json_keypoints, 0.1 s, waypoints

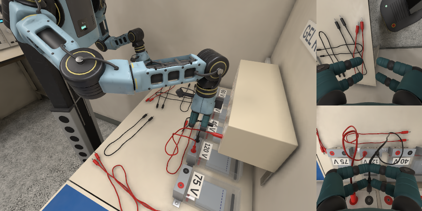R 579 -315 185, 2 -1 -100, 38 93 0, 0, tips 19 -4 106, 19 5 106, -19 10 107, -19 -10 107. L 332 164 132, 22 -10 -97, -84 48 -24, 24, tips 19 20 109, 19 -20 109, -19 -20 109, -19 21 109. Base. Camera 466 -704 580, -6 78 -63, 100 6 -2
{"right": {"points": [577.2, -313.9, 305.1, 575.6, -324.3, 185.1, 583.1, -305.8, 185.1], "thumb": [18.6, -4.2, 105.9], "index": [18.6, 5.2, 105.9], "middle": [-18.6, 10.1, 106.5], "ring": [-18.6, -9.8, 106.9]}, "left": {"points": [306.2, 176.4, 248.1, 313.7, 174.9, 126.3, 350.7, 153.8, 136.8], "thumb": [18.6, 20.3, 109.0], "index": [18.6, -19.8, 109.2], "middle": [-18.6, -20.5, 109.2], "ring": [-18.6, 20.5, 109.2]}, "base": [0.0, 0.0, 0.000]}

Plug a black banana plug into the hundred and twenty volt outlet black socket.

{"right": {"points": [587.0, -318.8, 306.3, 583.9, -328.8, 186.3, 591.6, -310.4, 186.2], "thumb": [18.6, 8.7, 94.1], "index": [18.6, -14.3, 85.0], "middle": [-18.6, -10.7, 85.3], "ring": [-18.6, 11.0, 85.3]}, "left": {"points": [306.2, 177.1, 248.1, 313.4, 175.3, 126.3, 350.4, 154.3, 136.7], "thumb": [18.6, 20.4, 109.0], "index": [18.6, -19.8, 109.3], "middle": [-18.6, -20.5, 109.3], "ring": [-18.6, 20.5, 109.3]}, "base": [-0.5, -0.4, 0.000]}
